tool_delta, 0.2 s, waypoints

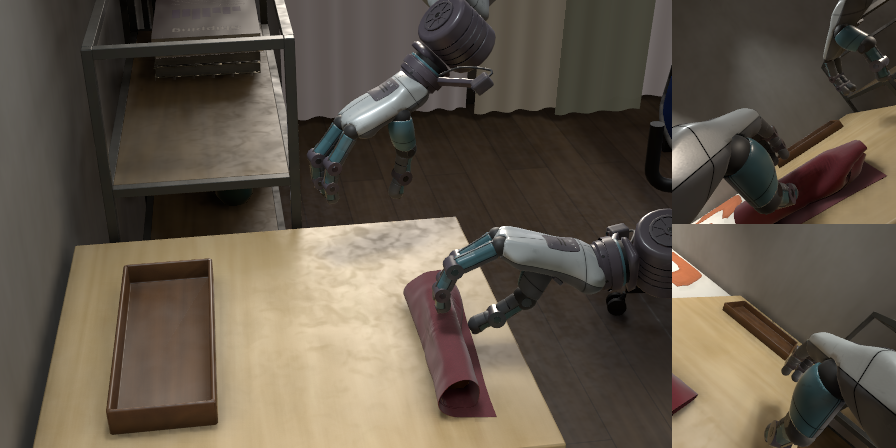R 29 639 1228, -13 99 -5, -94 -14 -31, 79, tips 22 8 153, 30 108 154, 6 108 155. L 149 688 996, -69 72 -4, 72 69 3, 41, tips 22 -28 153, 30 -90 155, 5 -90 155. Camera 757, -1 49 87, 100 2 0

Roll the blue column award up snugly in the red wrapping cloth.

R500500501500500500500t500500500i500500500m500500500 L501495497481500500537t500520500i500482500m500482500
